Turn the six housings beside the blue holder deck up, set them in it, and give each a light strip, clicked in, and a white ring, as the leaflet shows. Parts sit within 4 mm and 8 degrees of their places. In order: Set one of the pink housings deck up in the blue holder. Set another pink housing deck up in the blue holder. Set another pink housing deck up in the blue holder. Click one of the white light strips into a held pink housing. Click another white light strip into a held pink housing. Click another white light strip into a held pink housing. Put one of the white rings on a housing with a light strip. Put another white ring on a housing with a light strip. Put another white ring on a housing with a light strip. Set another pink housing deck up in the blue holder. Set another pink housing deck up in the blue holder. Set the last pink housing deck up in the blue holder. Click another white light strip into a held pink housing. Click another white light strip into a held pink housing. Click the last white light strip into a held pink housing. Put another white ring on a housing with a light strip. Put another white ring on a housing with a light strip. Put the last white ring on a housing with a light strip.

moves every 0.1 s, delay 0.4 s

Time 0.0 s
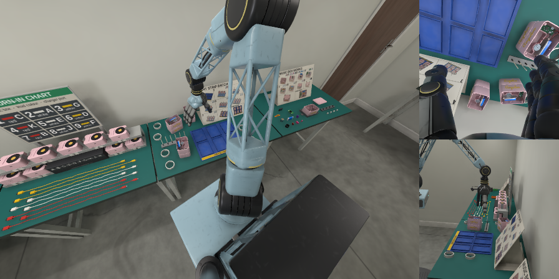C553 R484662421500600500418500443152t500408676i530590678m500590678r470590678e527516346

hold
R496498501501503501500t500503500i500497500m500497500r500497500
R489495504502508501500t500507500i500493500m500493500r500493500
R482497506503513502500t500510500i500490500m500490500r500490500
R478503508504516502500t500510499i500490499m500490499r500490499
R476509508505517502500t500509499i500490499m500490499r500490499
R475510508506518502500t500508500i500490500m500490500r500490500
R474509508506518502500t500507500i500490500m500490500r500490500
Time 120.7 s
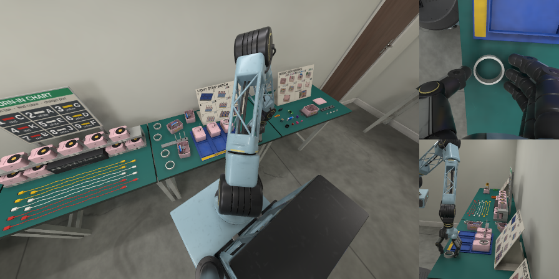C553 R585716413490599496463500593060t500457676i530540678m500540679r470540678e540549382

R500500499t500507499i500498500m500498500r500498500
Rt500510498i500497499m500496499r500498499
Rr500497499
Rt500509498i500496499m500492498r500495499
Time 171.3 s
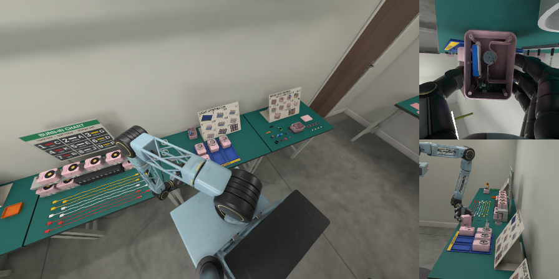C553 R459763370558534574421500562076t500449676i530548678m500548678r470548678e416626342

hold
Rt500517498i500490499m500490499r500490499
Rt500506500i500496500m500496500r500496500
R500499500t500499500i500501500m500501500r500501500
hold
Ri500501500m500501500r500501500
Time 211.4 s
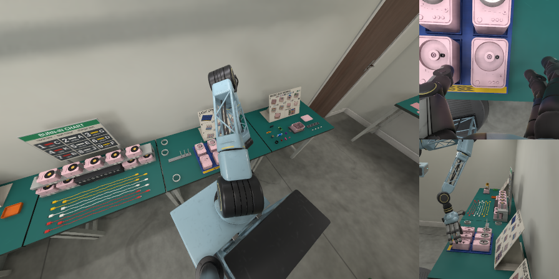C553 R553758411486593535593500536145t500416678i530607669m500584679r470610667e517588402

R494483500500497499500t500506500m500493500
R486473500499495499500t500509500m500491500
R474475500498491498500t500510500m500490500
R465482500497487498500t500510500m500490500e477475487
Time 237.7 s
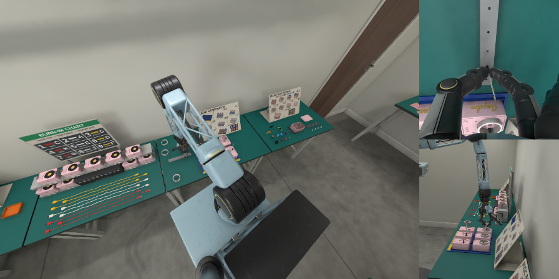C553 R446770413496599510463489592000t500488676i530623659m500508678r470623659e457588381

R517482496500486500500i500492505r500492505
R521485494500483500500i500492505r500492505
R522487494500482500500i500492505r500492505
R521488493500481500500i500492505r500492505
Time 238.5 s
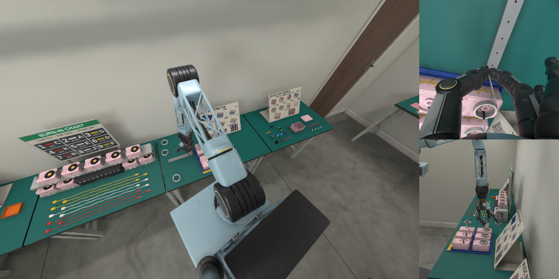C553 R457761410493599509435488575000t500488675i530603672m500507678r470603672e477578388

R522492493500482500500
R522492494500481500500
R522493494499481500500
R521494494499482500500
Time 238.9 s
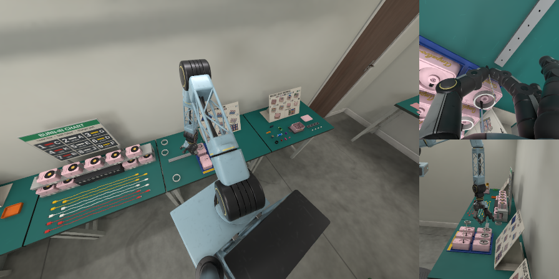C553 R466757407491599507417489555000t500488675i530597675m500507678r470596676e489574391

R521495494500482500500
R521495494500481500500
R522496494500481499500
R522497494500482499500
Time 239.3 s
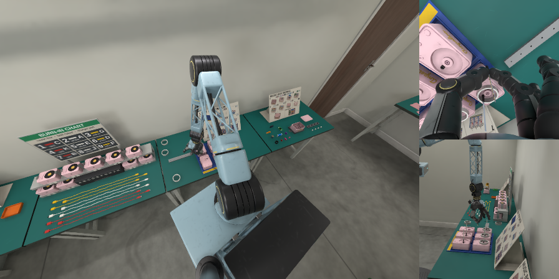C553 R475754405489599503405489530000t500488675i530594677m500507678r470595676e499571393

R521497494500482500500
R521497494500481500500
R521498493500481500500
R520500493500482500500
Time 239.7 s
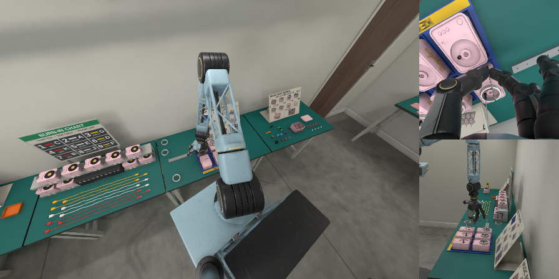C553 R482752402489599501401489507000t500488675i530594677m500507678r470595676e505569393

R519503494500483499500
R517505495499486499500
R510504497499492500500
R504501499500497500500
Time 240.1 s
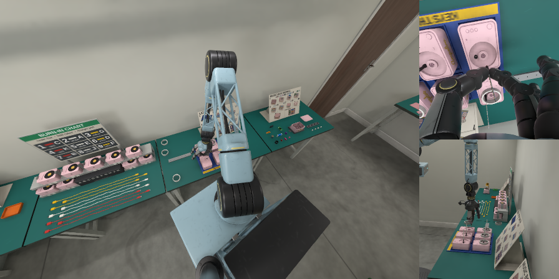C553 R492751399489599498404489476000t500488675i530594677m500507678r470595676e515568394

hold
hold
hold
hold
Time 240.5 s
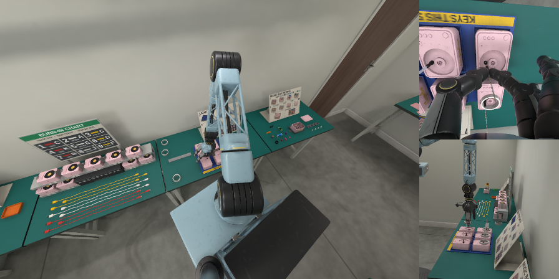C553 R497753398490599496408489463000t500488675i530594677m500507678r470595676e517569395

R500501500
R500503501
R500505501
R500506501
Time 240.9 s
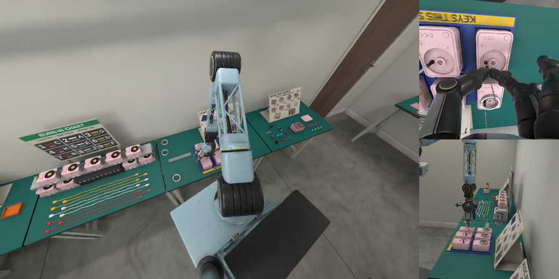C553 R497753398490599496408489463000t500488675i530594677m500507678r470595676e517569395

R500506501
R500506501
R500506500
R500505500
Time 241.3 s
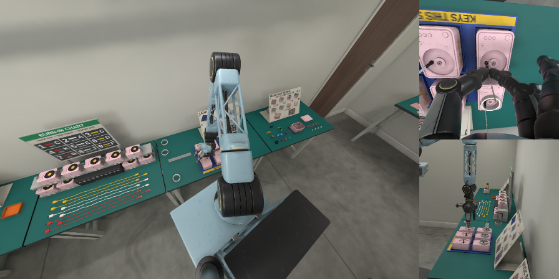C553 R497754398490599496408489463000t500488675i530594677m500507678r470595676e517570395

R500505500
R500505500
R500506500
R500506500
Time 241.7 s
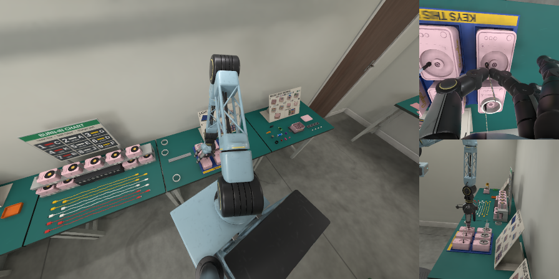C553 R497757398490599496408489463000t500488675i530594677m500507678r470595676e517573397

hold
R500500500
hold
hold
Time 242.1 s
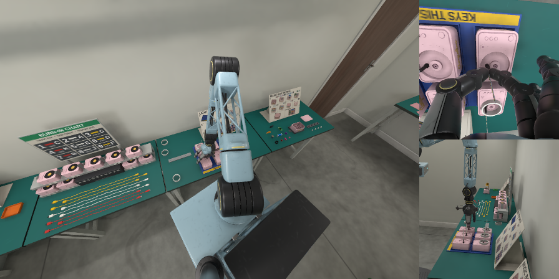C553 R497759398490599496408489463000t500488675i530594677m500507678r470595676e517575397

hold
hold
hold
R500500500t500507497m500487494
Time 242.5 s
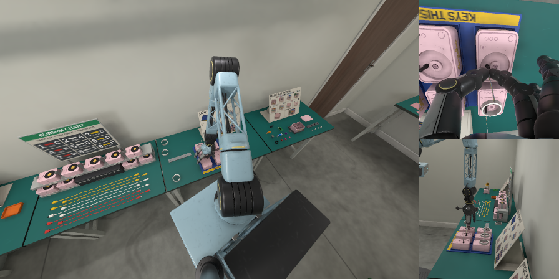C553 R497759398490599496408489463000t500488675i530594677m500507678r470595676e517575397

R500499500t500503499m500494498
Rt500499500m500500501
Rm500501500
hold
R500499499t500499500m500501499
R500491499t500498499m500502499
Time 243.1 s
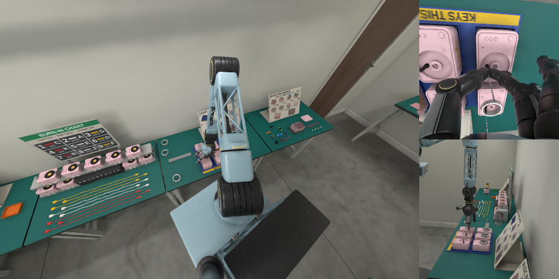C553 R497758398490599496408489463000t500487675i530594677m500508678r470595676e517575397

R500481500t500494500i500506497m500507500r500505497
R500465500t500490500i500517491m500511500r500516491
R499456500i500517491m500511500r500517491
R499460500t500494501i500516490m500507500r500516490
R500473500t500498500i500512491r500514490
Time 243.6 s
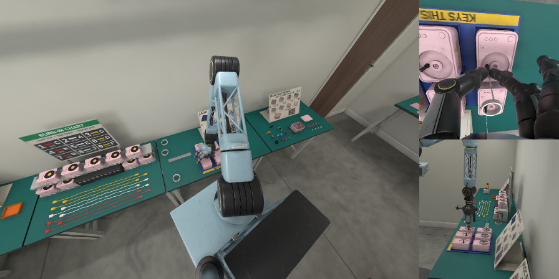C553 R497757398490599496408489463001t500486675i530594677m500510678r470595676e517573397

R500487500i500510492r500512491
Ri500509492r500509493
hold
Rr500501499
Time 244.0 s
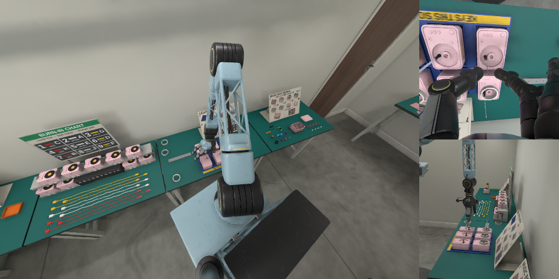C553 R497740398490599497408489463021t500476675i530613666m500521678r470613666e517556388

Rt500499501
Rt500490504i500496503m500510503r500498501
Rt500469508i500485511m500526505r500487509
Rt500446504i500475517m500551504r500476515
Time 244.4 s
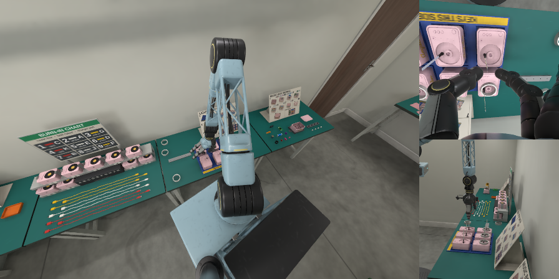C553 R497738398490599496408489463022t500476675i530623658m500521678r470623659e517555387

Rt500444498i500474516m500553499r500480512
Rt500455493i500479512m500539496r500489506
R500499500t500476494i500488506m500524495r500498500
Rt500488496m500512497
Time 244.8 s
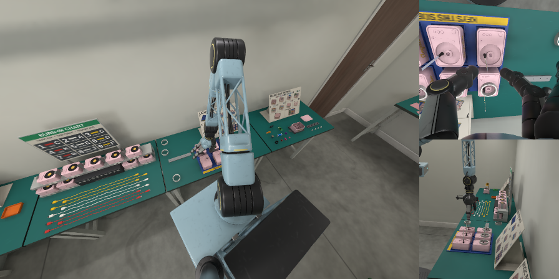C553 R497738398490599496408489463072t500451683i530611667m500547684r470607671e517555387

Rt500496498m500506498
R498499498t500500499i500498500m500500499r500500498
R487493492500500499500t500504499i500494500m500495499r500496497
R473487484499500498500t500507500i500492500m500492500r500492498
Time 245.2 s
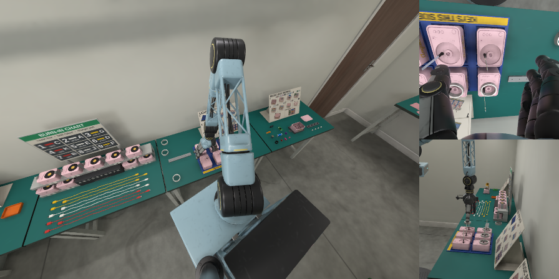C553 R497738398490599496408489463152t500409677i530591678m500589679r470589681e517555387

R461489476499500497500t500509499i500490499m500490499r500492497
R456495472499500497500t500510500i500490500m500490500r500493499
R454502471499500497500t500509499i500490499m500490499r500492499
R455506471498500497500t500507500i500490500m500490500r500491500
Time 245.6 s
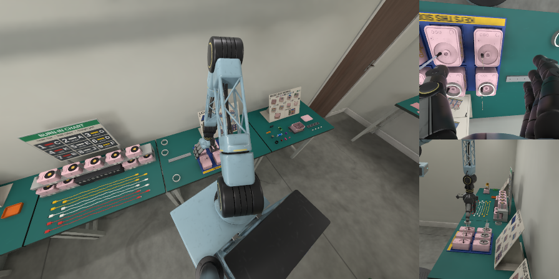C553 R491736395491599496408490463149t500413677i530585679m500585678r470583679e510552384

R455509471498499497500t500506499i500489500m500489500r500490500
R456512472499499497500t500506500i500489500m500489500r500489500
R457516473499500498500t500507500i500489500m500489500r500489500
R458519474499500498500t500508500i500489500m500489500r500488500
